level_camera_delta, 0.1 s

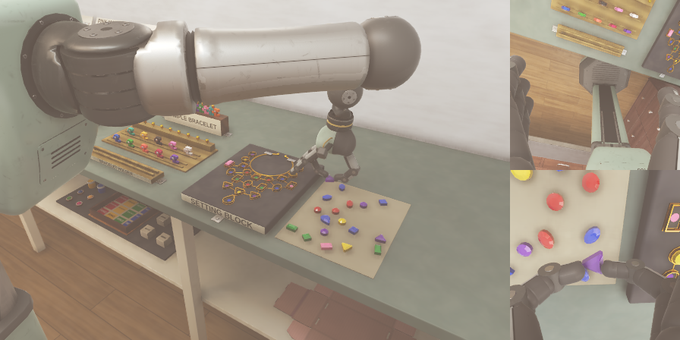R 182 528 811, -5 100 3, -88 -6 47, 14, tips 0 -19 129, 23 92 138, 0 13 131, -23 93 137. L -375 94 1039, 0 100 0, 94 0 -33, 126, tips 0 76 145, 23 -74 147, 0 -74 147, -23 -74 147. Base. Camera 589, -1 53 85, 100 1 0

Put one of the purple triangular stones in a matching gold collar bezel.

R448496494499488501486t500503499i500501499m500496498r500498501 L500500500500500500500 B500500500
